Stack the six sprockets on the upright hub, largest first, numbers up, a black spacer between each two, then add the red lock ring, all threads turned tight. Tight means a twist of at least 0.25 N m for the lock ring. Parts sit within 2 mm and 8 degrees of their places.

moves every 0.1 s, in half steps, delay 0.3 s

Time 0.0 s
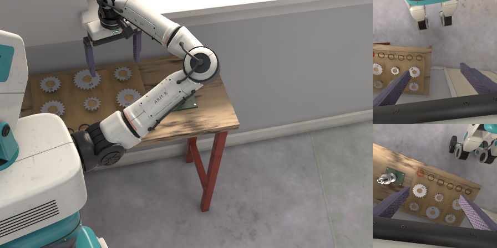C553 R468765501500600500411500454128e527713457 L387753470500600500411500454128e339690411

hold
B499500505
B498500516
B496500532
R498500501 L498500499 B494500547
B493500558
R498500499 B492499565
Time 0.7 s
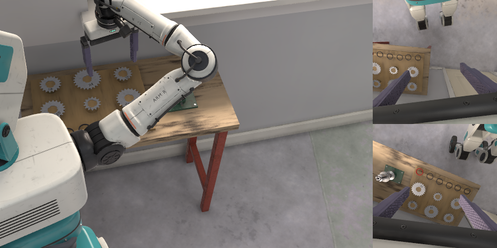C553 R465765502500600500413500451128e526713459 L384753468500600500413500451128e339690409

R498500501 B492499568
L500500500 B492499567
B492500562
B493500554
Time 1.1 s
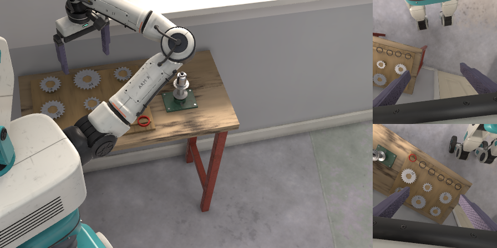C553 R444765505500600500423500436128e513713473 L371753457500600500423500436128e337690392

B495500542
B497500528
R502500501 B499500512
L502500501
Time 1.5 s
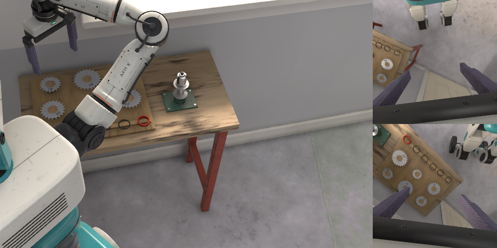C553 R421765504500600500437500422128e493712488 L359753442500600500437500422128e339690370

hold
L501500502
hold
hold
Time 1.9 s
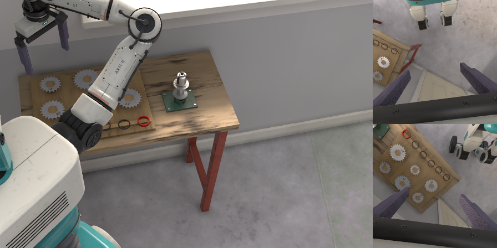C553 R419765504500600500439500421128e491713489 L358753441500600500439500421128e340690368

hold
R503512512500504500493
R509526527500510500500
R515546548500518500500
R520560565500526500500
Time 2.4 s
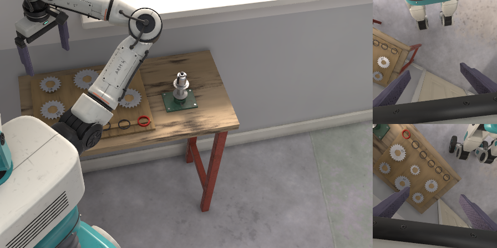C553 R419765504500600500438500421128e491713489 L358753441500600500439500421128e340690369

R523564568500534500500
R522562565502536499500
R518558559502536499500
R518554557502536499500
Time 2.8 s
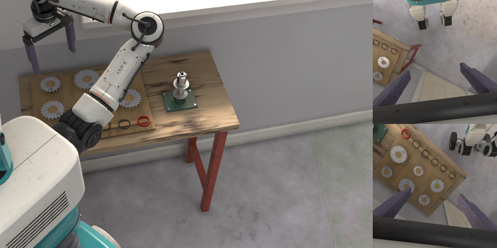C553 R423776516500600499426499432121e493722493 L358753441500600500439500421128e340690369

R517552555502536499500
R518552553502534499500
R516550552502534499500
R516552550502536499500
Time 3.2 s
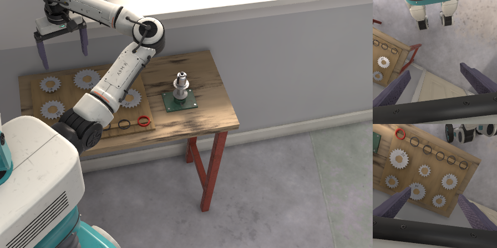C553 R427787527500600499412500452121e494726494 L358753441500600500439500421128e340690369

R516556550502536501500
R516560550501536502500
R515566548500536500500
R513572546502534499500
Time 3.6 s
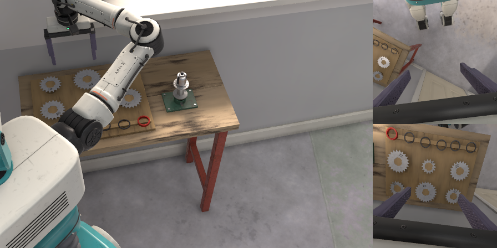C553 R431801540501600500402500482121e491730497 L358753441500600500439500421128e340690369

R510582539502532499500
R508586531502530501500
R505570517502522501500
R500546506502512501500
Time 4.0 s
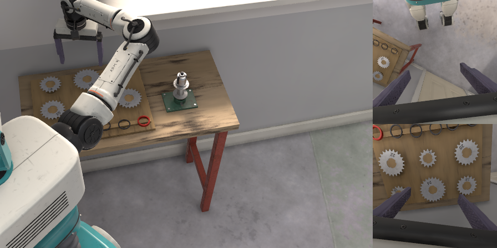C553 R434816550500600499400501509121e485731500 L358753441500600500439500421128e340690369

R498524501
R499508498498502501500
hold
R500500500
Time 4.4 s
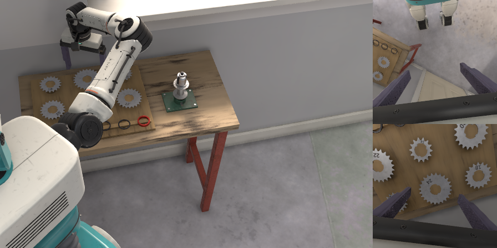C553 R435830554500600501403500523121e482733502 L358753441500600500439500421128e340690369

hold
R500502500
R501512502508498498500
R501524502515498496500
R498536501
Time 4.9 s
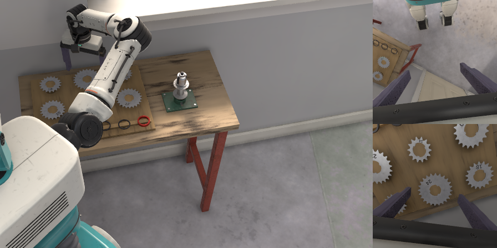C553 R435830554500600501403500523121e482733502 L358753441500600500439500421128e340690369

R498544499
R499534498
R498518499
hold
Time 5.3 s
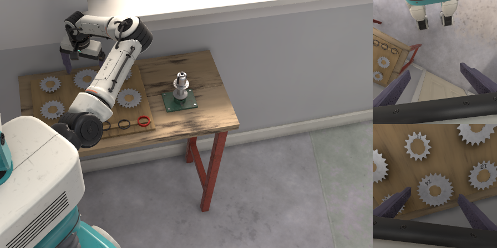C553 R435835554502600508403500522121e482733502 L358753441500600500439500421128e340690369

R500502500
hold
R500500500502500499465
hold
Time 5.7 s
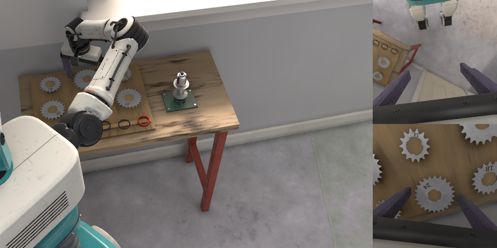C553 R435840554502600508403500523121e480734504 L358753441500600500439500421128e340690369

hold
hold
hold
hold
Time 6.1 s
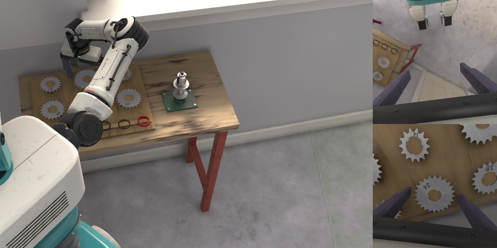C553 R435840554502600509403500523121e480734503 L358753441500600500439500421128e340690369

hold
hold
hold
hold
R503484497
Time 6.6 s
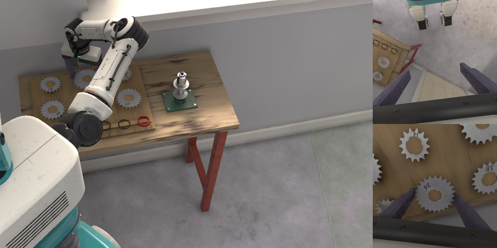C553 R435840554502600509403500523098e480734503 L358753441500600500439500421128e340690369

R506466492
R512452491e545516484
R520448488
R522448488
R524450487e532498481
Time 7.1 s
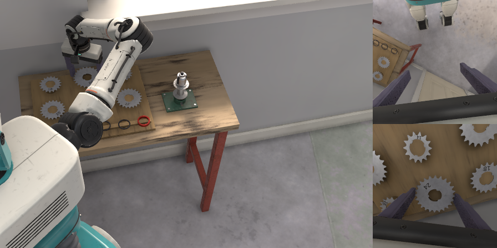C553 R436835553502600509403500522098e483734502 L358753441500600500439500421128e340690369

R530456488498502499500e520462480
R539460490e516442475
R541464489500502500500
R549460489500506500500
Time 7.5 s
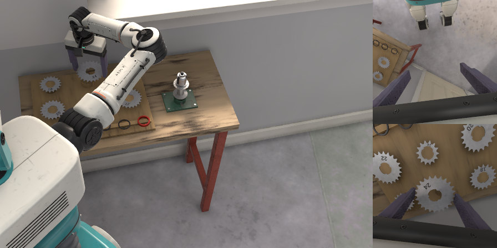C553 R441824550502600509403500523098e494738497 L358753441500600500439500421128e340691369

R571454487499508498500e527444455
R593456483499512498500
R603464483498514501500
R608472485498516501500
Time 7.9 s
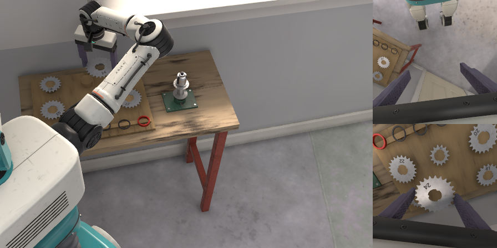C553 R451815548502600509403500526098e497725491 L358753441500600500439500421128e340691369

R608478487499516498500
R609482489499516498500
R611488491499516498500
R611492491499514498500
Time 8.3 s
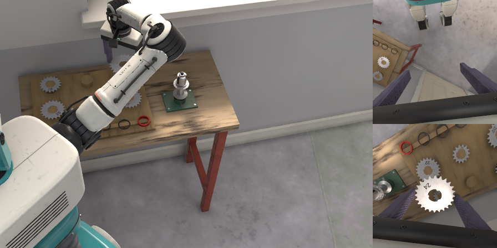C553 R477807544502600508407499538098e506713475 L358753441500600500439500421128e340690369

R611496491499512498500
R609498491499510498500
R606500492499508498500
R590506494
